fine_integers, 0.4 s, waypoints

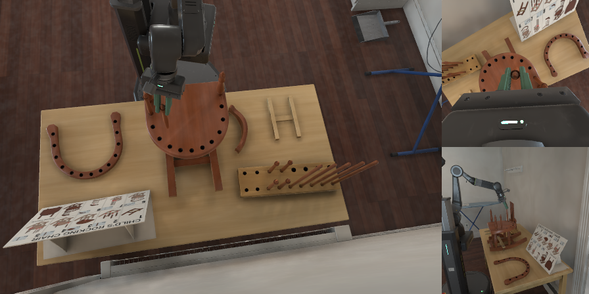R 75 -513 444, -4 -38 -93, -99 12 -1, 18. Base. Camera 231 -891 1303, 3 32 -95, 99 12 7
7518,-51332,44378,18753,-21201,3743,1799,0,0,0

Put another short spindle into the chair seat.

1754,-50028,41124,18409,-21489,3568,0,-23,-7,0
